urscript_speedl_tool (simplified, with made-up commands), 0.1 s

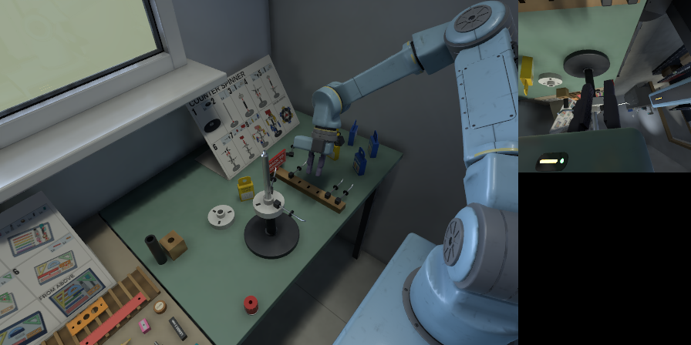R 115 589 613, -21 86 -47, 86 -6 -50, 17. Base. Camera 738, -6 69 72, 100 8 0

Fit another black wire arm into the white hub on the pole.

speedl(in_tool([0.220, 0.088, 0.084, 0.33, 0.54, 0.38]), a=5)
rq_move(195)
set_base([0.000, 0.000, 0.00])
